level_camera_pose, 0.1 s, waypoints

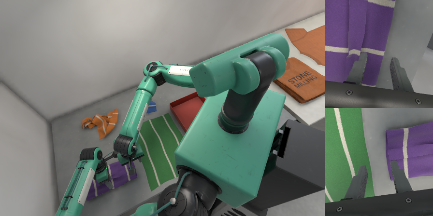R -215 867 306, -1 100 1, -90 0 -43, 40. L -343 908 221, 13 95 -30, 40 -33 -86, 40. Base. Camera 957, -7 80 59, 100 9 0
R446717327499600501410500457040 L414727305513595470540467414040 B500500500

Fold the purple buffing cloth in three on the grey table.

R446717326499600501410500457040 L413727307511597477541475412031
